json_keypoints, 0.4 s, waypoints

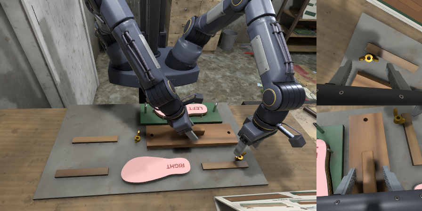R 497 107 55, 1 58 -82, 100 -1 0, 55. L 597 264 80, 0 0 -100, 34 -94 0, 70. Base. Camera 900 -87 578, -72 11 -69, 10 99 6
{"right": {"points": [495.6, 38.2, 153.1, 459.3, 107.9, 55.0, 534.2, 106.8, 55.1]}, "left": {"points": [596.0, 263.9, 199.8, 612.0, 221.4, 80.0, 581.0, 305.9, 79.7]}, "base": [0.0, 0.0, 0.000]}

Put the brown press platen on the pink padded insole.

{"right": {"points": [495.4, 39.0, 154.0, 479.4, 107.4, 55.2, 514.2, 106.9, 55.3]}, "left": {"points": [596.1, 263.7, 199.8, 612.0, 221.3, 79.9, 581.1, 305.9, 79.7]}, "base": [0.0, -0.9, 0.000]}
